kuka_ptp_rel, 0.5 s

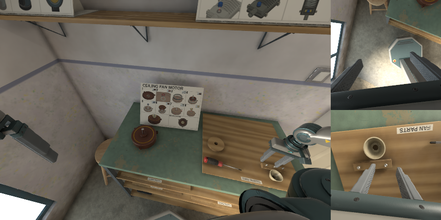R joints 66 106 -108 114 -102 49 -126, 237 -642 923, 0 0 -100, 68 73 0, 56. L joints 102 61 -69 141 -61 104 -96, 356 282 1277, 0 0 -100, 0 -100 0, 128. Torso joints 864. Base. Camera 131 -25 1592, 68 -21 -70, -29 -96 0

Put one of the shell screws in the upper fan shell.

R: PTP_REL {A1 -0.04, A2 -0.11, A3 0.02, A4 0.32, A5 -0.33, A6 0.06, A7 0.55}
